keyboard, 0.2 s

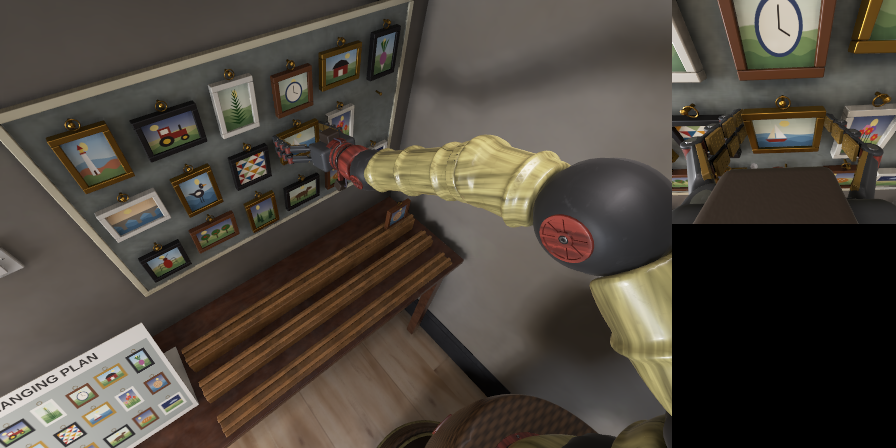R -88 534 722, -58 26 77, 79 0 61, 119. Base. Camera 1037, 1 78 63, 100 -1 0

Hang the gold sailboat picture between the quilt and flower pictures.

> a3 f3 w3 x11
